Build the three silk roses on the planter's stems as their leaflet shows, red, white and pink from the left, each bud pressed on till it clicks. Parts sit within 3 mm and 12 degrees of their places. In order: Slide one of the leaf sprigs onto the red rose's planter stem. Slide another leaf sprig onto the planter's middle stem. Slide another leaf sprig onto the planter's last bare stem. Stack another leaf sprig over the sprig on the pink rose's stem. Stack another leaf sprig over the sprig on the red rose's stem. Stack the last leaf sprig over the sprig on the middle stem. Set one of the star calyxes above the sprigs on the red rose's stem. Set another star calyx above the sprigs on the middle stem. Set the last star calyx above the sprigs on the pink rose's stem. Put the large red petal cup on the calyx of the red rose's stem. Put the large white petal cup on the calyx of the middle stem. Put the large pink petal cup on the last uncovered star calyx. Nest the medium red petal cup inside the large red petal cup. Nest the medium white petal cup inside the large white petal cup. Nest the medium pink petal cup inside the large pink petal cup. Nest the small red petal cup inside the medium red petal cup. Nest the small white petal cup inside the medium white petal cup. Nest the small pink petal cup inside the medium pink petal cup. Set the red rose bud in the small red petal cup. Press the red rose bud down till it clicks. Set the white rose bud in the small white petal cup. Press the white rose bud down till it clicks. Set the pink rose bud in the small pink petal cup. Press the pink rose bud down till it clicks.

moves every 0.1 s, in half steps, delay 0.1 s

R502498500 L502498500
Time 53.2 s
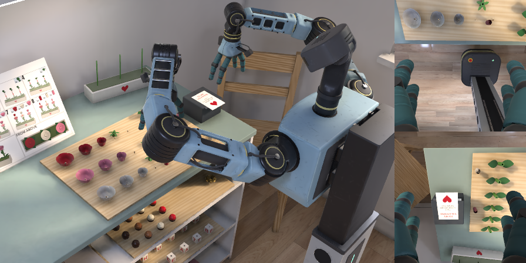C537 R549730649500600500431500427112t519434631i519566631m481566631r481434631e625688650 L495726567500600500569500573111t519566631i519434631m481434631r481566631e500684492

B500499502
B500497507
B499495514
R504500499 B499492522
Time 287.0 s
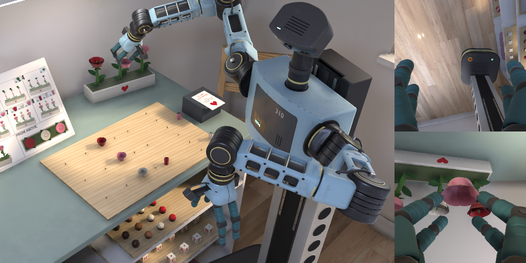C537 R453742690466586537427501432041t518472631i519529631m481524630r481475631e546677675 L531721464500600500452500588111t519566631i519434631m481434631r481566631e604679446

R544478631502536500500
R544480631502536500500
R542484631502536500500
R539490628502536500500
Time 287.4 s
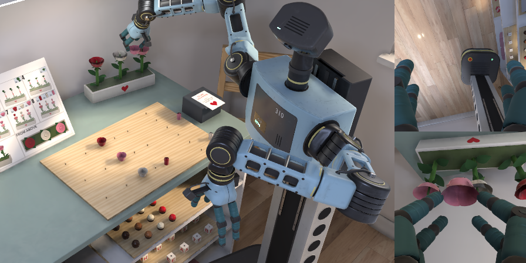C537 R461739712475586544414501448041t518472631i519529631m481524630r481475631e549676675 L531721464500600500452500588111t519566631i519434631m481434631r481566631e604679446

R533500610502532500500
R523508590502524500500
R515514556502516500500
R509514531
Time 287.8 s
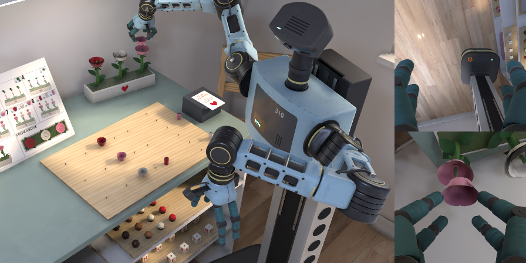C537 R466740731483586547407501464041t518472631i519529631m481524630r481475631e545679675 L531721464500600500452500588111t519566631i519434631m481434631r481566631e604679446

Re497512505
hold
hold
hold
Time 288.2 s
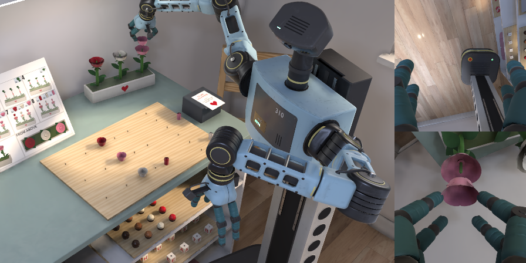C537 R466741732484586548406501466041t518472631i519529631m481524630r481475631e545680676 L531721464500600500452500588111t519566631i519434631m481434631r481566631e604678446

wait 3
R504498497
hold
R504498497
hold
hold
R502502500
R502506500
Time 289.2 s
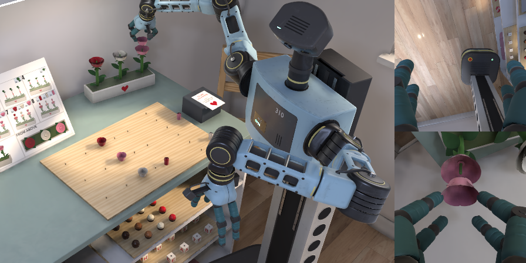C537 R466741732484586548406502466041t518472631i519529631m481524630r481475631e545680676 L531721464500600500452500588111t519566631i519434631m481434631r481566631e604678446

R502512500
R504518497502500502500
R504518497
R504516499
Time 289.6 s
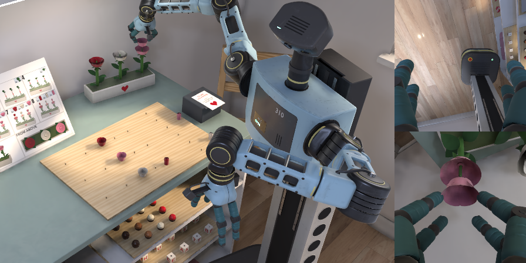C537 R466743732484586548406502466041t518472631i519529631m481524630r481475631e545681676 L531721464500600500452500588111t519566631i519434631m481434631r481566631e604678446

R504512499500500500500
R502508500
R502504500
hold
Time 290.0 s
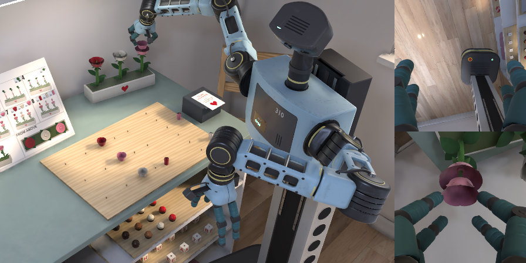C537 R466746732484586549406501466041t518472631i519529631m481524630r481475631e544681676 L531721464500600500452500588111t519566631i519434631m481434631r481566631e604678446

hold
hold
R504502499
R504508499
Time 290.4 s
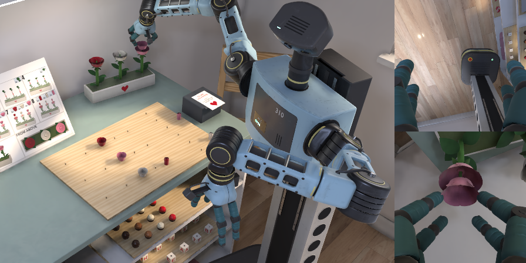C537 R466746732484586549406502466041t518472631i519529631m481524630r481475631e544681676 L531721464500600500452500588111t519566631i519434631m481434631r481566631e604678446

R502512500
R502514498
hold
hold
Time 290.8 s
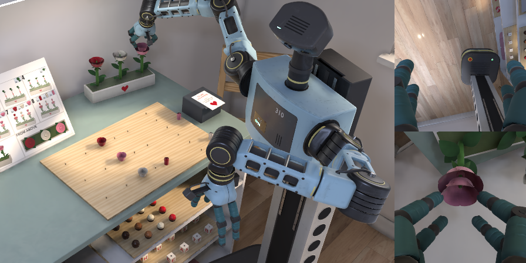C537 R466748732484586549406502466041t518472631i519529631m481524630r481475631e544682676 L531721464500600500452500588111t519566631i519434631m481434631r481566631e604678446

hold
hold
Ri500498500
Rt500501500i500499500
Rt500499500i500501500m500501500r500499500
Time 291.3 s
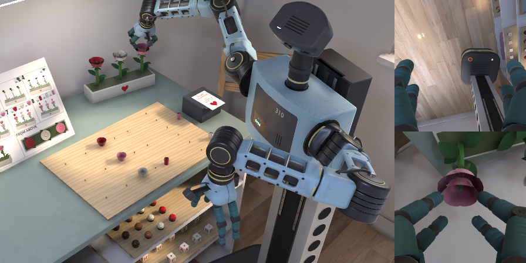C537 R466749732484586549406502466041t518472631i519529631m481524630r481475631e544682676 L531721464500600500452500588111t519566631i519434631m481434631r481566631e604678446

Rt500496500i500503500m500504500r500496500
Rt500494500i500505500m500506500r500494500
Rt500496500i500504500m500507500r500494500
Rt500499500i500502500r500495500
